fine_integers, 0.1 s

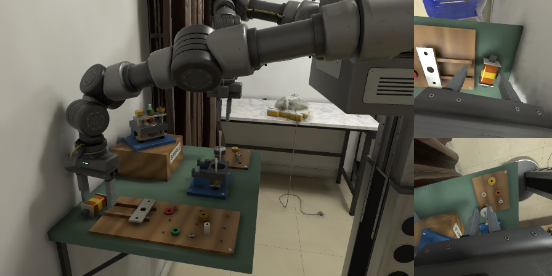R 400 -171 149, 0 0 -100, -99 10 0, 18. L 687 200 37, 0 0 -100, 97 -25 0, 66. Base. Camera 365 804 435, 9 -93 -35, -99 -10 2
40041,-17081,14884,-21011,23274,5,1774,68740,20030,3748,24874,19170,-47,6594,0,0,0

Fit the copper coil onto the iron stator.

40082,-17278,14968,-21038,23303,-40,1774,68745,20127,3527,24859,19157,-28,6594,-1,0,-4
